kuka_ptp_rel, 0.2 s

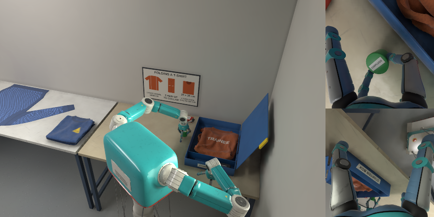R joints 40 70 -51 135 59 -73 -50, 378 -247 124, 31 19 -93, -53 85 -1, 126, tips 0 -84 117, 97 0 108, 0 91 112, -97 0 108. L joints 78 38 -91 66 -102 65 -9, 600 240 64, 21 13 -97, 52 -85 0, 38, tips 0 28 122, 96 0 108, 0 -24 127, -96 0 108. Torso joints 483. Base. Camera -570 -904 1456, 52 63 -58, 77 -64 -1

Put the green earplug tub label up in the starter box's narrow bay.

L: PTP_REL {A1 2.01, A2 1.97, A3 0.74, A4 3.13, A5 0.85, A6 2.25, A7 0.79}
L: GRIP(23.2)
